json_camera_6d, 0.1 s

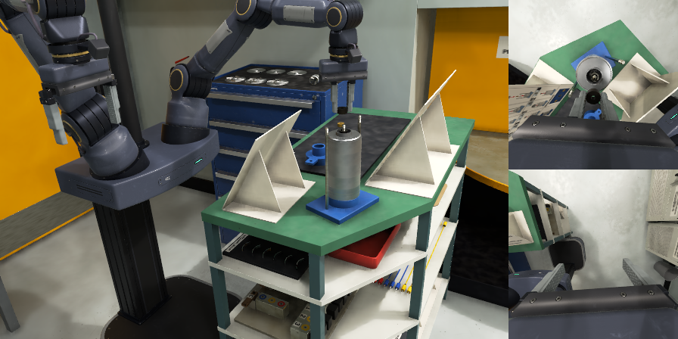R -305 -79 795, 7 91 42, -54 39 -75, 110. L 224 -159 1101, 6 90 42, -100 7 0, 26. Base. Camera 1453, -7 -91 -42
{"right": {"position": [-0.305, -0.079, 0.795], "rotation": [0.839, 0.171, -0.517, -0.540, 0.386, -0.748], "gripper": 0.110}, "left": {"position": [0.224, -0.159, 1.101], "rotation": [0.027, 0.420, -0.907, -0.998, 0.070, 0.003], "gripper": 0.026}, "base": [0.000, 0.000, 0.000]}

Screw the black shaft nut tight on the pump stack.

{"right": {"position": [-0.305, -0.079, 0.796], "rotation": [0.839, 0.171, -0.517, -0.540, 0.386, -0.748], "gripper": 0.110}, "left": {"position": [0.224, -0.149, 1.082], "rotation": [0.157, 0.403, -0.902, -0.985, 0.129, -0.113], "gripper": 0.001}, "base": [0.000, 0.000, 0.000]}
